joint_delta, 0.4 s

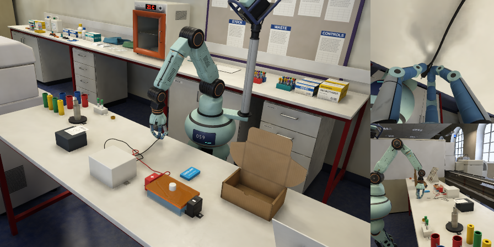R joints 27 25 119 -1 39 79, 337 -195 939, -13 1 -99, -27 -96 3, 5, tips 0 -21 145, 4 1 146, -6 1 147. Torso joints 306. Base. Camera 1723 380 1697, -87 -27 -41, -32 95 5

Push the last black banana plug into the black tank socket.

R501486497500518499515t500519491i473486478m528486477 B500500500
